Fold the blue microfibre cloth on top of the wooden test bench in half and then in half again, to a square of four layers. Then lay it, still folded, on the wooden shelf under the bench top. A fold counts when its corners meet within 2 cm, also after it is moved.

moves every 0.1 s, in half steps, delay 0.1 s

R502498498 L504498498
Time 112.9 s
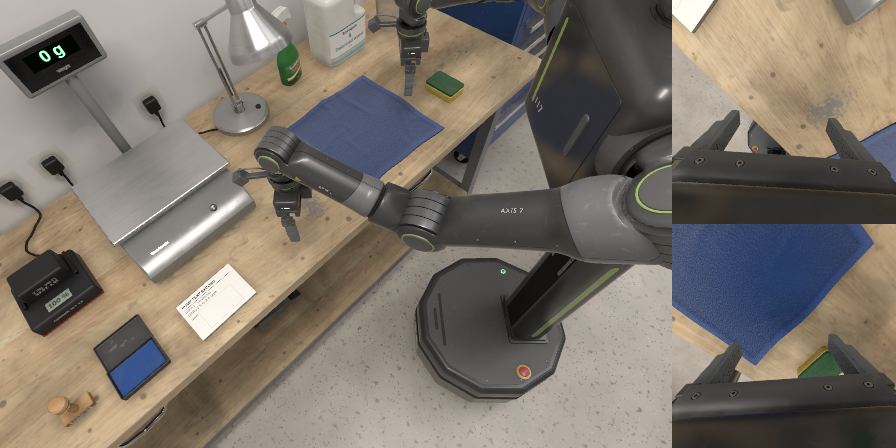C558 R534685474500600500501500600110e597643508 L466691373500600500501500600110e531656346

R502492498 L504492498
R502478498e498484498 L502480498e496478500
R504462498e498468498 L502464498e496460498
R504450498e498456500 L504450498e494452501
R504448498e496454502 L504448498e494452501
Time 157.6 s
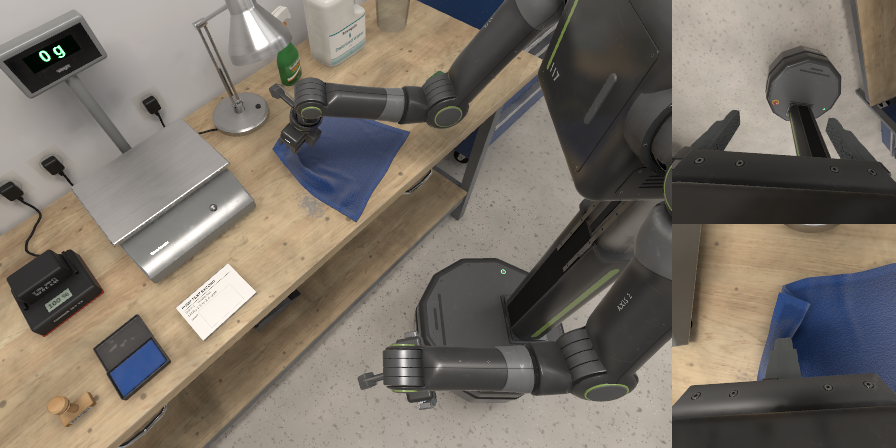C558 R460697427468593520555501584000e549660425 L533728298528595517484487598110e591671289

hold
hold
hold
R506508521496512498500
R512516539491526495500
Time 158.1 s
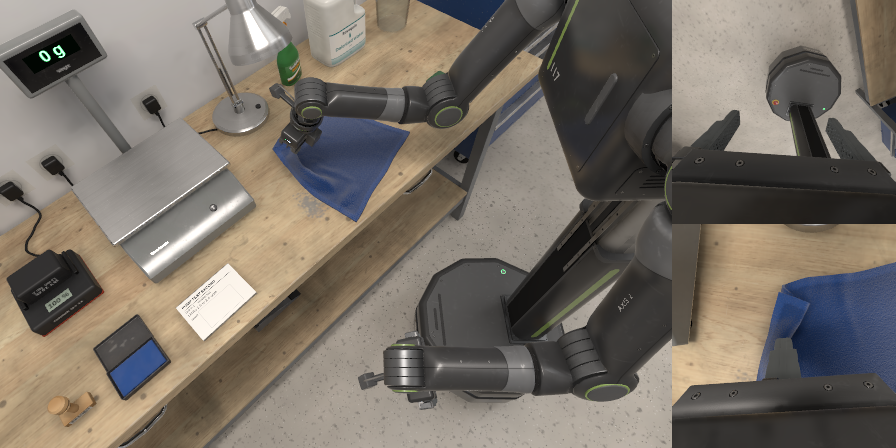C558 R460697428469593519555501583000e549660427 L533728298528595517484487598110e591671289

R515520547491532493500
R515518545491532495500
R514520541489530495500
R512524537491528495500
R507530523496518496500
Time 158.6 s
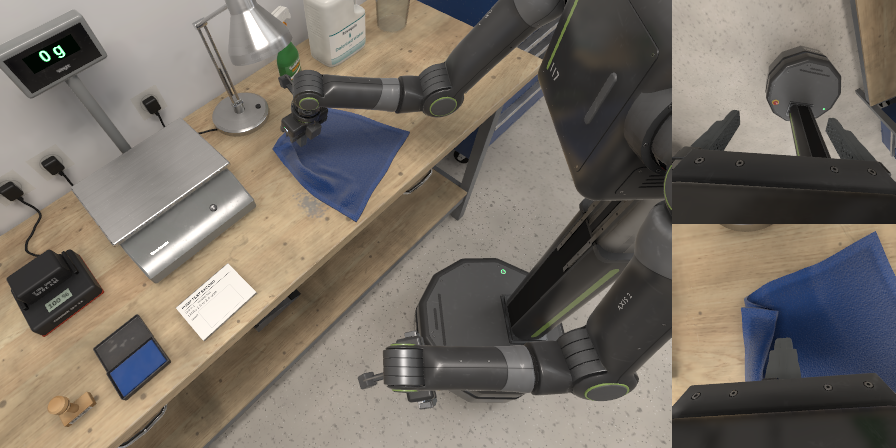C558 R464704440480596519579504561000e547659436 L533728298528595517484487598110e591671289

R501538508
R500534502
R502524500500500500520
R502512500
hold
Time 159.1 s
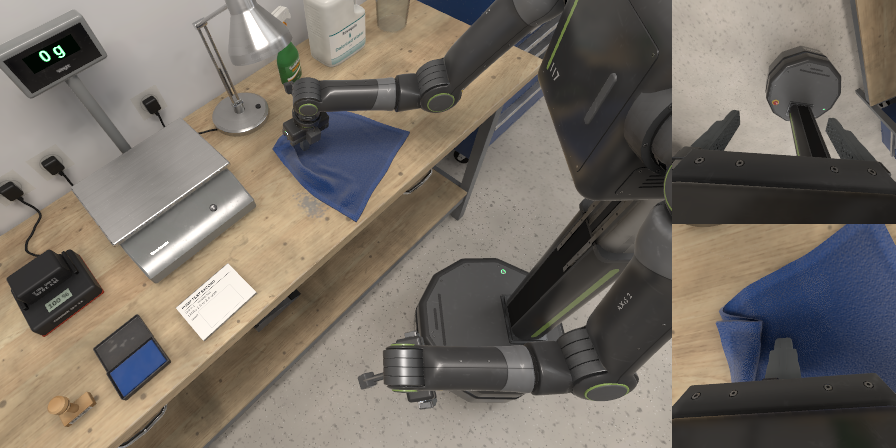C558 R463711441482597519581504559000e547659436 L533728298528595517484487598110e591671289

hold
hold
hold
R504502502500500500520
R498502496
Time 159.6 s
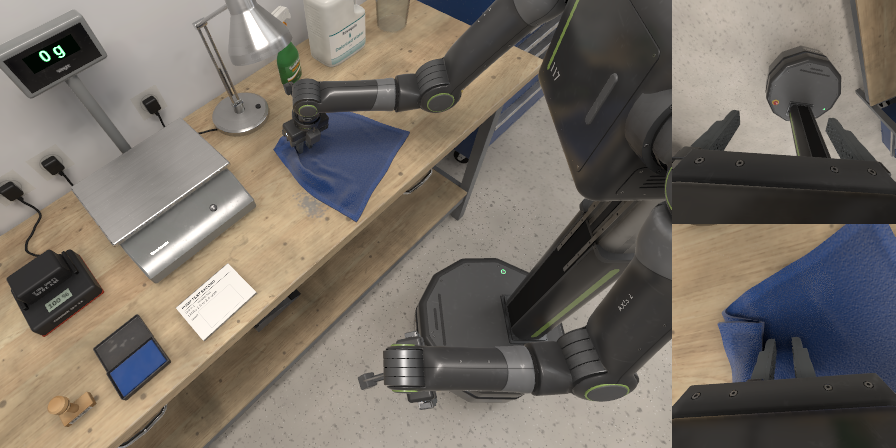C558 R463711441482597519581504559027e546659436 L533728298528595517484487598110e591671289

R491502491500498500526
R485502488
R485502488
R484502486
R486502485
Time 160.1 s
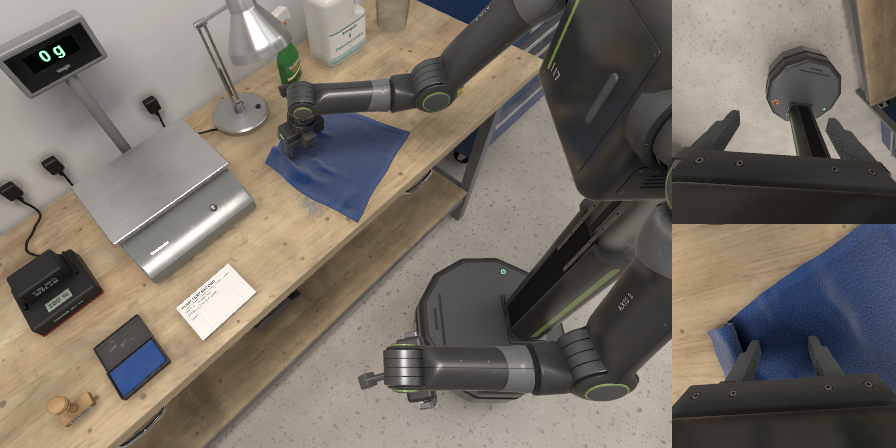C558 R459711438482596519580503560060e542656434 L533728298528595517484487598110e591671289

R491502489
R498502496
hold
hold
R507478491498500500490
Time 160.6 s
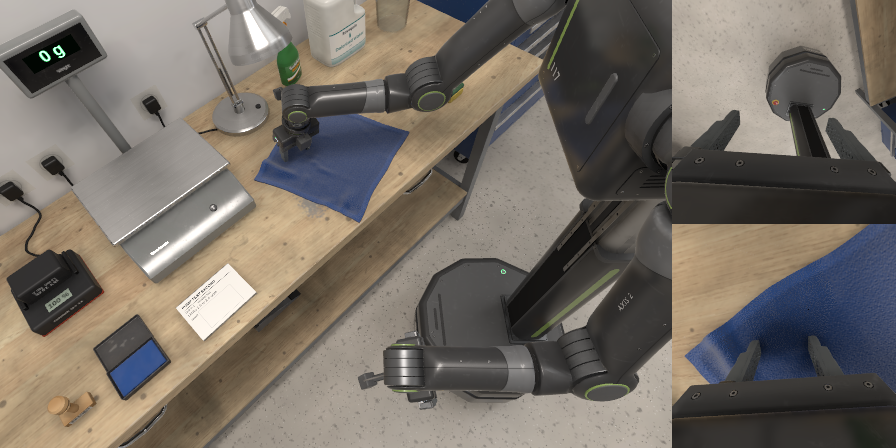C558 R457711437482596519580503560060e540655433 L533728298528595517484487598110e591671289

R514458478498498500490
R524460457495486494468
R538474438491472487500
R540482427488466485500
R540488427490466485500
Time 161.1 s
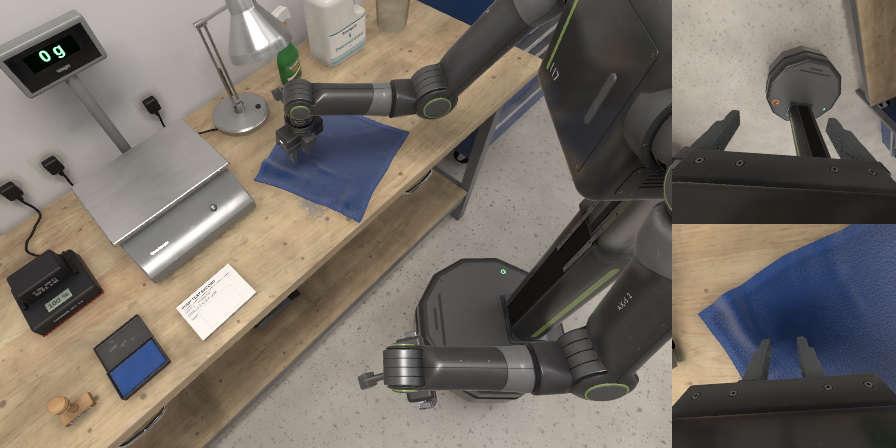C558 R464703424486599510569502573028e544657427 L533728298528595517484487598110e591671289

R536494428490468485500
R528500429490470485500
R513510430492472485500
R502518439493476489500
R498512466495486494500
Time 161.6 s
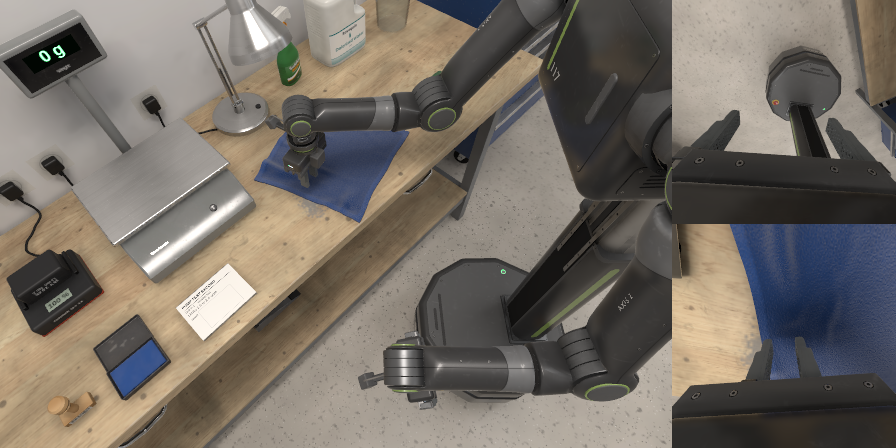C558 R469705405498600500546501589028e542655418 L533728298528595517484487598110e591671289

R501504492498496498500
R502498502
hold
hold
hold
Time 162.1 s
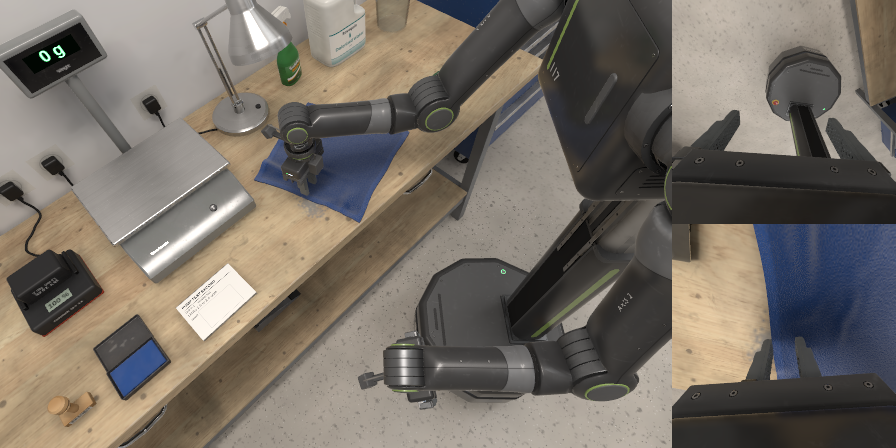C558 R469705403499600499545501589028e541654417 L533728298528595517484487598110e591671289

hold
R500500502
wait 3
R504506502
R504520502502500498500
R504526502
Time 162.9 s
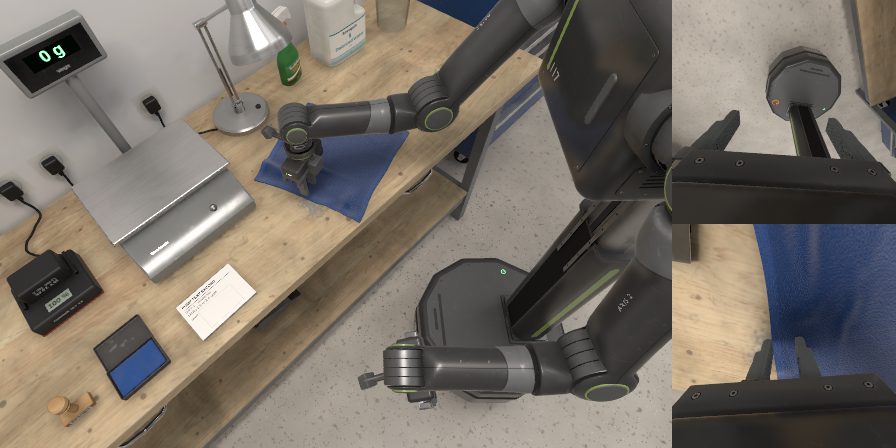C558 R469707403500600499545501589028e541654417 L533728298528595517484487598110e591671289

R502516502
R504508502
hold
hold
R502500502
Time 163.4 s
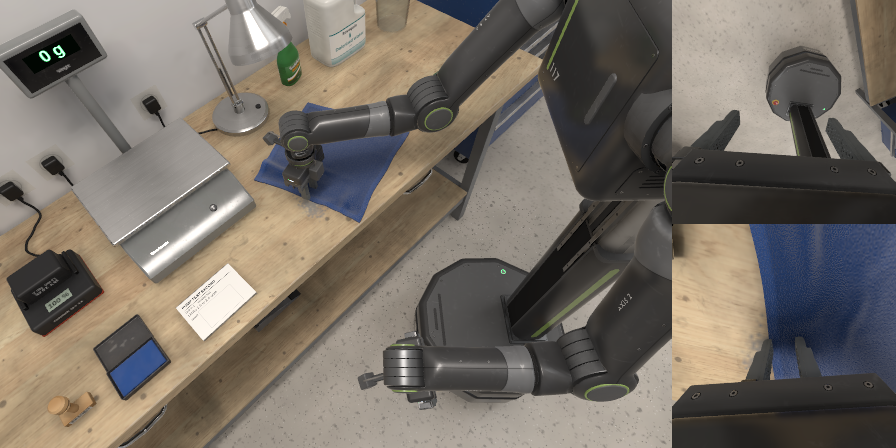C558 R469711403500600500545500589028e541654417 L533728298528595517484487598110e591671289

R503502506500500500472
R505500512
R510500515
R512498517
R507498513
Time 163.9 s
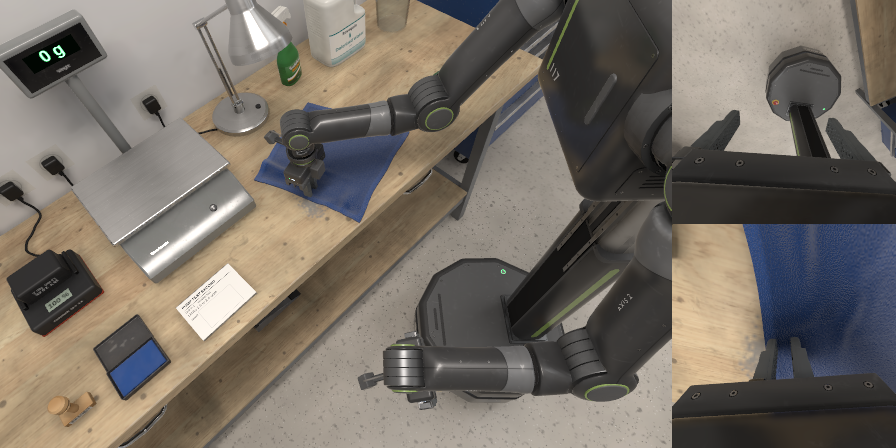C558 R470711405501600500545500589002e543656419 L533728298528595517484487598110e591671289

hold
R502504504
R502506502
R502504502
hold
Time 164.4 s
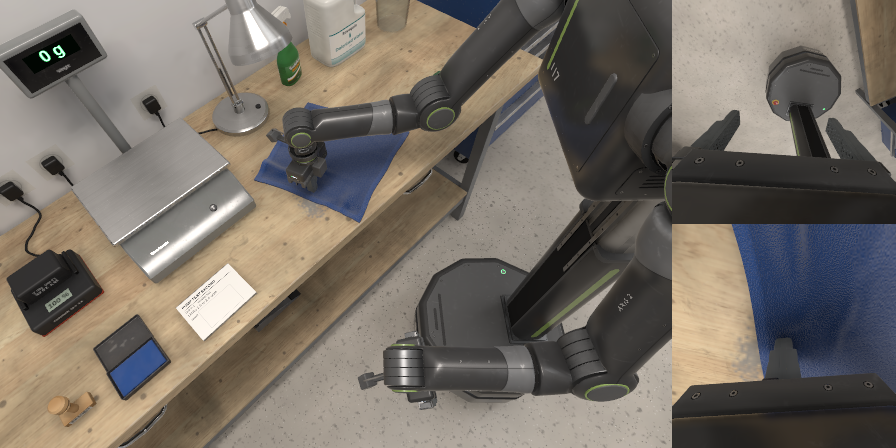C558 R470712407500600500545500589000e543656419 L533728298528595517484487598110e591671289

hold
R502494502500500500531
R502490500500500502500
R497492490
R494496483
R497500488
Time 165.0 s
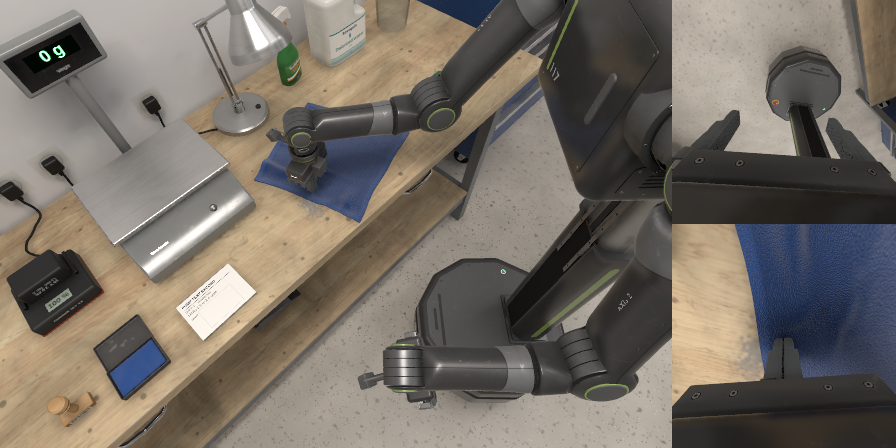C558 R470711405500600500545500589015e542655418 L533728298528595517484487598110e591671289

R500502496
hold
hold
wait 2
R502500502
R502506502498500500500
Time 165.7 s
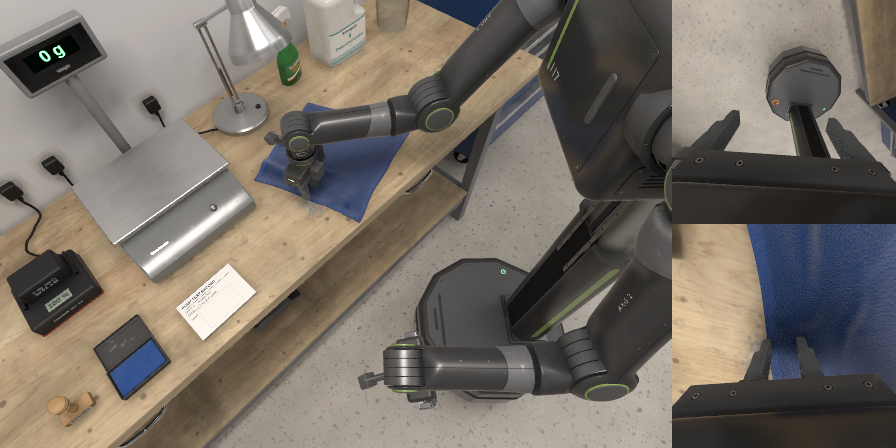C558 R469711404500600500545500589031e542655417 L533728298528595517484487598110e591671289

R502510502
R504512502
R504512502
R504512502500500498500
R504510504500500498490
